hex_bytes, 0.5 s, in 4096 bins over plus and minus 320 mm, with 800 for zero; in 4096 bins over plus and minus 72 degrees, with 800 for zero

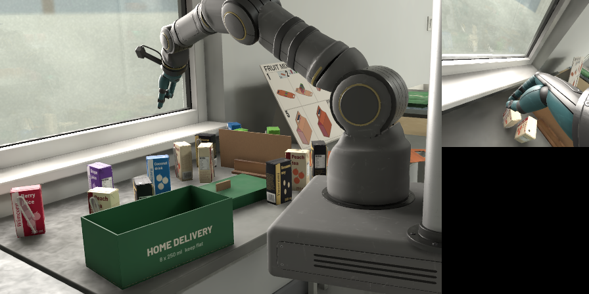R -163 190 1349, -37 93 7, 17 -1 98, 0, tips 13 33 105, 14 45 106, 5 37 63. Base. Camera 408, -1 23 97, 100 4 0

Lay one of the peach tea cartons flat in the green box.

7058BE8CC8947656387E58007537FE7FE8B3800800800800800800800
